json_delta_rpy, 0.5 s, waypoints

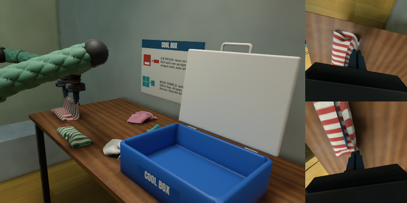R 705 -42 108, 0 0 -100, 99 -16 0, 3. L 733 136 110, 1 0 -100, 99 -16 1, 3. Camera -76 -1317 525, 74 61 -27, 64 -77 3

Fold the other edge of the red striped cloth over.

{"right": {"position": {"x": 0.0, "y": -0.1, "z": 6.1}, "rotation": {"roll": -0.1, "pitch": 0.0, "yaw": 0.0}, "grip": 0.05}, "left": {"position": {"x": 0.2, "y": 0.1, "z": 6.6}, "grip": 0.05}}
